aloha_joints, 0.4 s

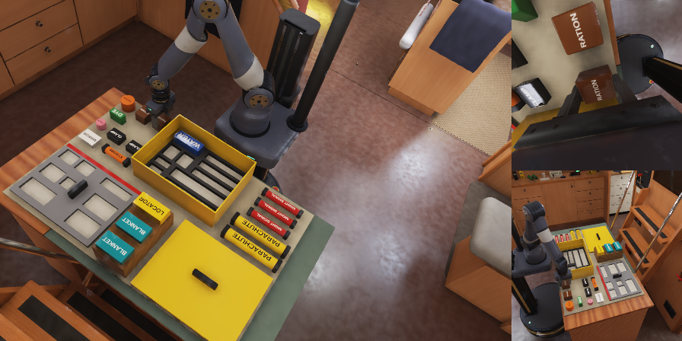R joints 57 37 112 0 30 33, 245 -285 66, -1 0 -100, -100 -1 1, 58. Torso joints 553. Base. Camera 985 354 1191, -56 -16 -81, -52 83 19
[0.991, 0.653, 1.962, -0.007, 0.532, 0.578, 0.52, 0.553, 0.000, 0.000, 0.000]

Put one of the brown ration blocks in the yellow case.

[0.947, 0.389, 1.953, -0.004, 0.807, 0.619, 0.45, 0.553, 0.000, 0.000, 0.000]
